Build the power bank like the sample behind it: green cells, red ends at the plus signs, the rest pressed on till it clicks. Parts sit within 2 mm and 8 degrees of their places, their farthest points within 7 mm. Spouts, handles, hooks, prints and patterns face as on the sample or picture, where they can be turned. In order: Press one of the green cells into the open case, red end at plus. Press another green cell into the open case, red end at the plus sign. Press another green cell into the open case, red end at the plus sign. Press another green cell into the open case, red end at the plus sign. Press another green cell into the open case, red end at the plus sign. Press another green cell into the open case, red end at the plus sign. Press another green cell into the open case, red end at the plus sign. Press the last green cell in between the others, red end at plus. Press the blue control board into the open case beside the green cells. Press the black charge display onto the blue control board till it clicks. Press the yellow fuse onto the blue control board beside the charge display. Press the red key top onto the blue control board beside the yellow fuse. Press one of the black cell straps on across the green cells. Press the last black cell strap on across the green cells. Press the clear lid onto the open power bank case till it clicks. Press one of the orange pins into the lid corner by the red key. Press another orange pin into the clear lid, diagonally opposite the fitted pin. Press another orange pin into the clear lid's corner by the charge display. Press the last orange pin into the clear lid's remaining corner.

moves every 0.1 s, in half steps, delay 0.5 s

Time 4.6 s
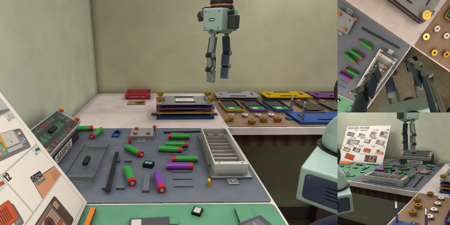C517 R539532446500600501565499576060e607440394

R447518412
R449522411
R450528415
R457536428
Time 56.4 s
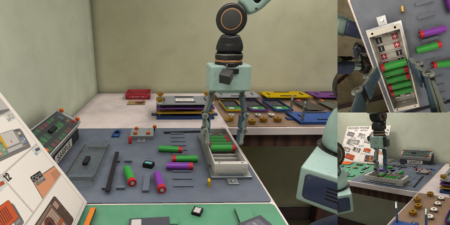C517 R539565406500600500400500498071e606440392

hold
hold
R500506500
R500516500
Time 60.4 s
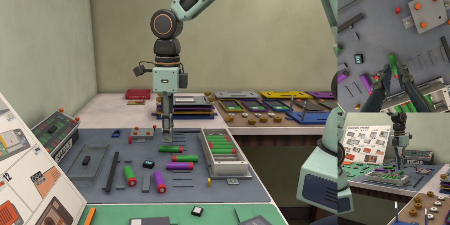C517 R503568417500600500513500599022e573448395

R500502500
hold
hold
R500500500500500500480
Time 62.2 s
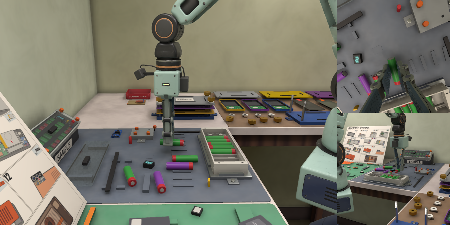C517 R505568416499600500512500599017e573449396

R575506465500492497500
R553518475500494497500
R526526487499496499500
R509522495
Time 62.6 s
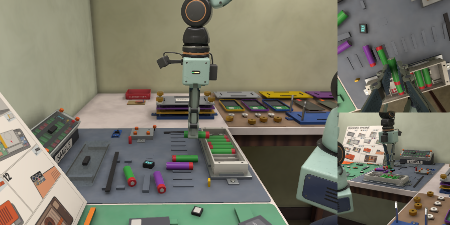C517 R522560407499600501505500600017e592442393

R501510499
R503502500
hold
hold
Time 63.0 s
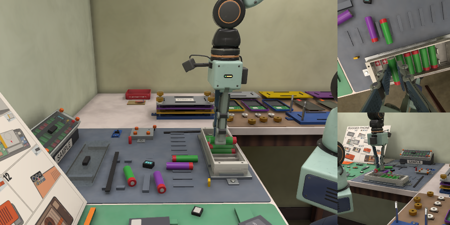C517 R536562401499600501499499600017e606440392

R500510500
R500518500
R499520499
R500516500
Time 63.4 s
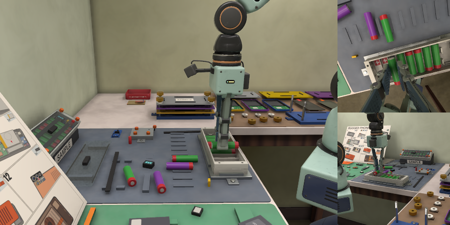C517 R536564401499600500498500600017e605440392

R500510500
hold
hold
R500500500500498500510
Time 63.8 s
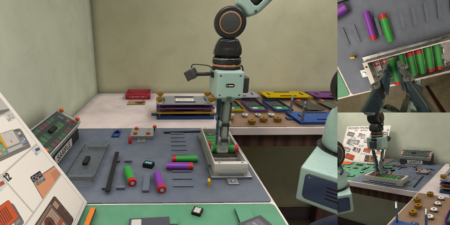C517 R536567401500600500498500600017e604440392

R500500500500498500506
R500500500500500500500
hold
R500500500
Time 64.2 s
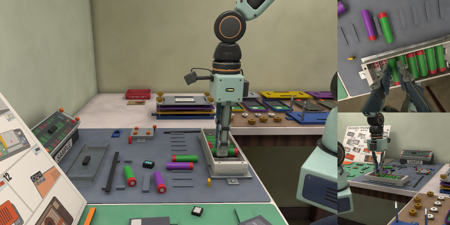C517 R536569401499600500498500600017e602440392

R500486500
R500474500
R500480500
hold
hold
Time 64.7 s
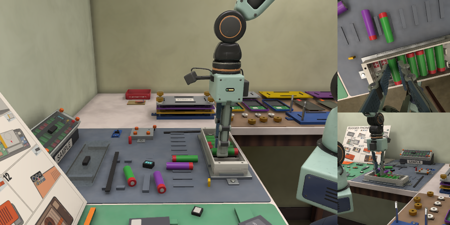C517 R536569400499600500498500600023e602440392

R500500500500500500477
hold
hold
hold
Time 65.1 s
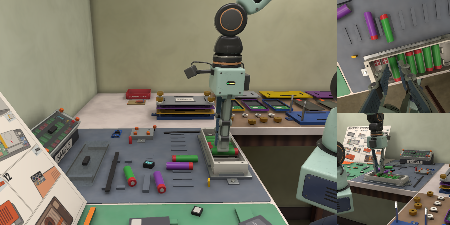C517 R536565400499600500498500600024e605440392

hold
hold
hold
R508502500
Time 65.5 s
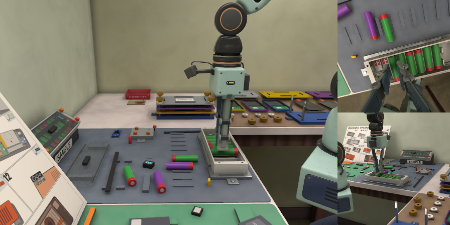C517 R536565400499600500498500600012e605440392

R517506500
R514510500
R504516502
R500522500
R500524500
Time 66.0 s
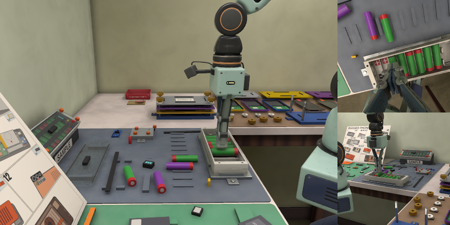C517 R536565400499600500498500600000e605440392

R500526500
R500526500
R500520500
R500512500
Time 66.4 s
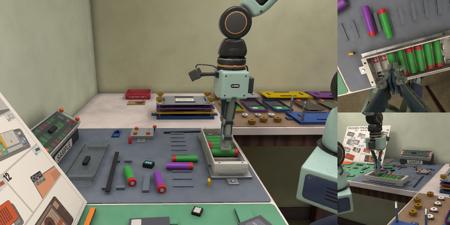C517 R539567401499600500498500600000e605440392

R500510500
hold
hold
R500488500
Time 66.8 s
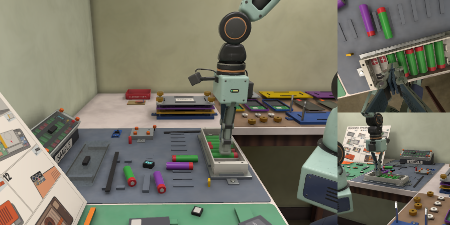C517 R539569401499600500498500600000e603440392

R493468498500498500500
R464458488500494500500
R431462477500488500500
R410474469500484497500
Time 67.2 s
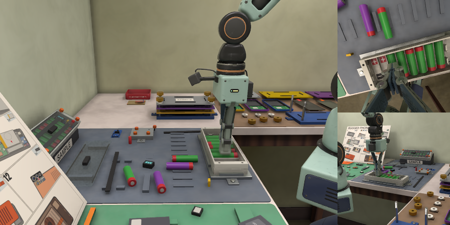C517 R539569401499600500498500600000e603440392

R403482468499484499500
R402488469500486500500
R403492468501484501500e425520485
R400496468500484503500e423524482
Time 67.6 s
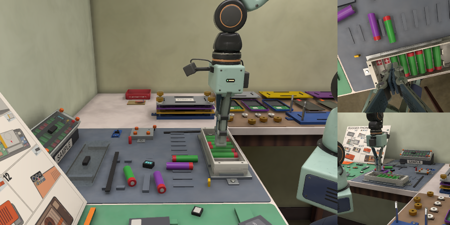C517 R533562399499600500495500600000e605440392

R402498469499486501500
R406502471499486501500
R410510469500484503500
R428518477500488503500
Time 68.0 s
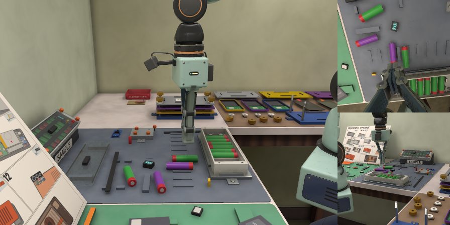C517 R512559392500600500483500598000e589443391

R452522485499492501500
R476514492
R493504498500498503500
hold
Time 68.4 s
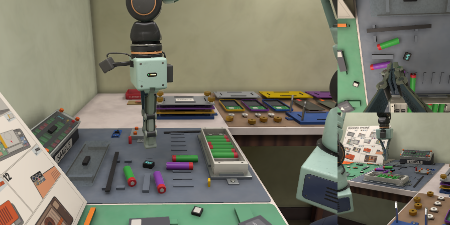C517 R491559385501600500471500596000e571449387

hold
R501500501500500500540
R501500501500500500540
R500500500500500500540
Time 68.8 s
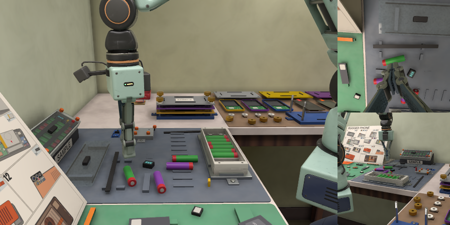C517 R482562381501600500466500594000e561455386

R500500500500500500540
R500500500500500500540
R500500500500500500540
R500500500500500500532
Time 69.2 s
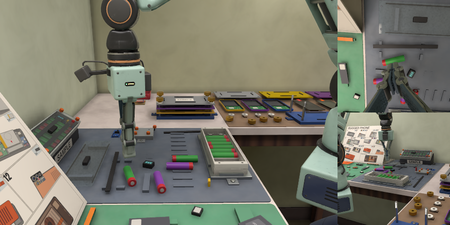C517 R482562382500600500466500594000e562455386

hold
hold
hold
R500504500
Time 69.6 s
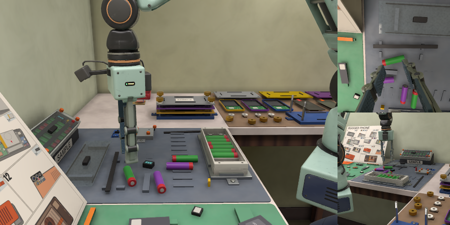C517 R482562382500600500465500594050e562455386

R499520499500502500500
R499536499
R499542499500502500500
R500538500
R500530500
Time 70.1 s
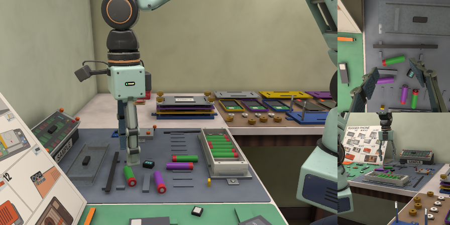C517 R482562382500600500465500594075e562455386

R500520500
hold
R500502500
hold
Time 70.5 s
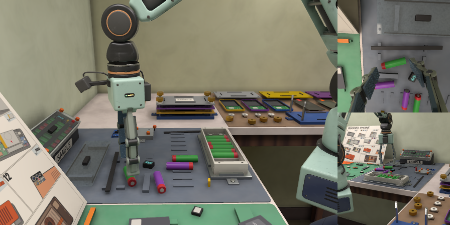C517 R482568381500600500467500594075e559457386

hold
R500500500500500500484
hold
hold
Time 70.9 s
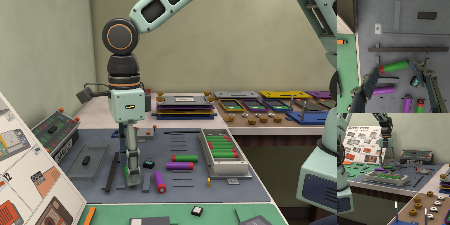C517 R482573381500600500467500594075e557458386

hold
hold
R500500500500500500492
R501488501500502500500
R503470500500506500500
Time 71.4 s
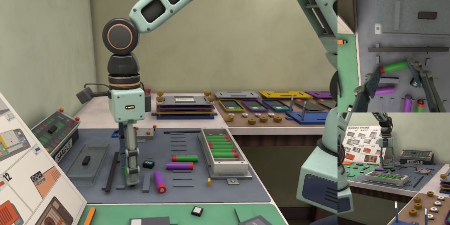C517 R482573381500600500467500594065e557458386

R520458503500524500500
R549458506500552500500
R575466509500572500500
R583474512501578499500
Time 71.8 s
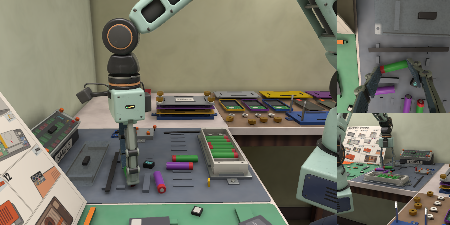C517 R482573381500600500467500594065e557458386

R582480511500576497500
R585484511500576497500
R586486512500576500500
R583488512500578500500
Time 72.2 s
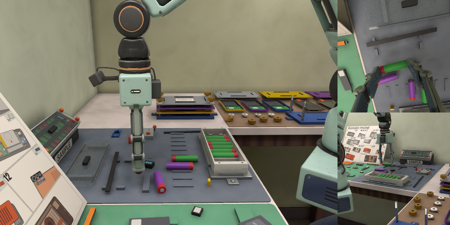C517 R489565382499600500495500600065e564453385

R585492511500578497500
R586496512500578497500
R583498512500576497500
R580504512500574497500
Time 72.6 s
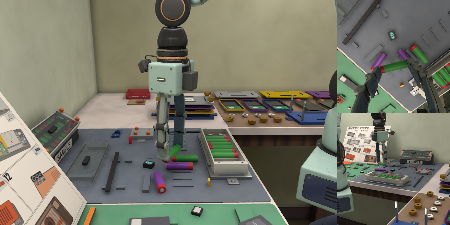C517 R508560385499600500551500586065e581445385

R566512509500562497500
R541522505500540500500
R517522503500522500500
hold
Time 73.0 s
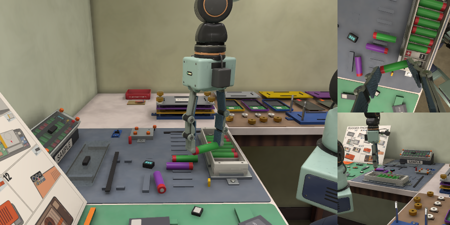C517 R527559388499600500591501543065e599441389

hold
hold
hold
R500508500
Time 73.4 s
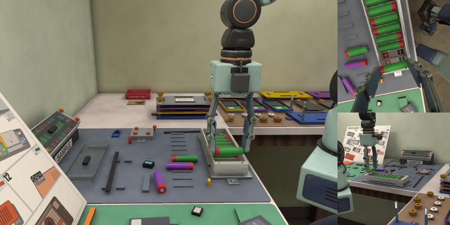C517 R539562390499600500600501504065e610440392

R500516500
R500518500
R500516500
hold
R500502500
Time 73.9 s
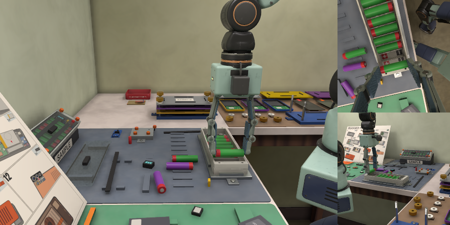C517 R539563390499600500600501502065e609440392

hold
hold
R500500500500500500510
R500500500500500500506
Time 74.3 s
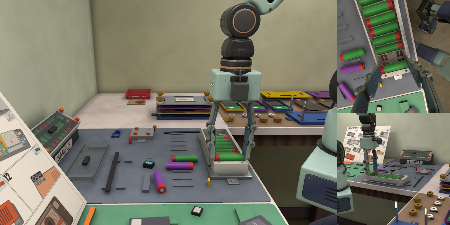C517 R539567390499600500600501502065e606440391

hold
hold
R500496500
R500488500
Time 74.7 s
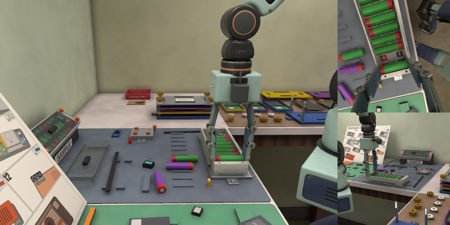C517 R539567390499600500600501502065e606440391

R500486500
hold
hold
hold
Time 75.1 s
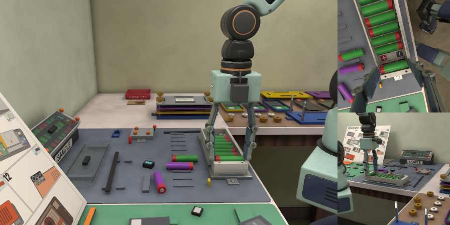C517 R539567390499600500600501502071e606440391

R500500500500500500460
R500500500500500500460
R500500500500500500460
R500500500500500500460
R500500500500500500460
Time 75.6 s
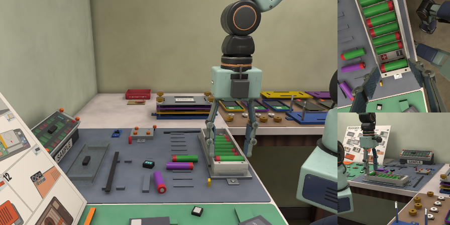C517 R539565390499600500600501502071e608440392

R500500500500500500463
hold
hold
hold
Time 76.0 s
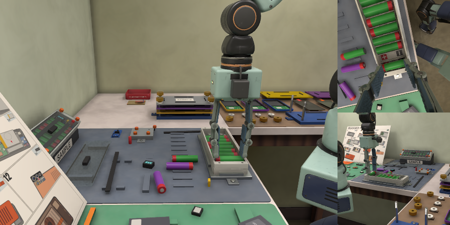C517 R539565390499600500600501502044e608440392

hold
R499500501
R500502506
R501508507
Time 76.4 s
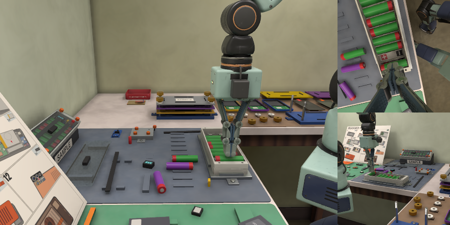C517 R539565390499600500600501502000e608440392

R501516504
R499520501
R500522500
R500526500
R500528500
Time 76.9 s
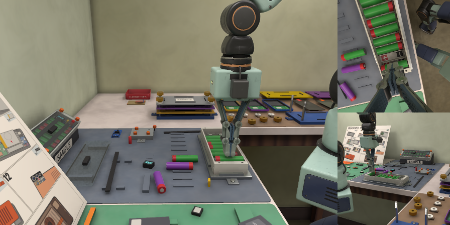C517 R539565390499600500600501502000e608440392

hold
R500514500
R501510501
hold
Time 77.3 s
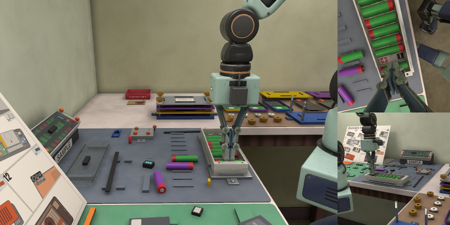C517 R539569391499600500600501502000e605440391

hold
R499488501
R491470505
R461462517
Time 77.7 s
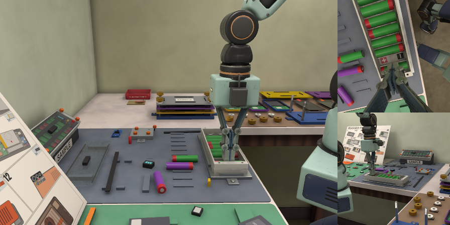C517 R539569391499600500600501502000e604440391

R430468531
R413480539
R414488540
R428500532
R448508524e449514487
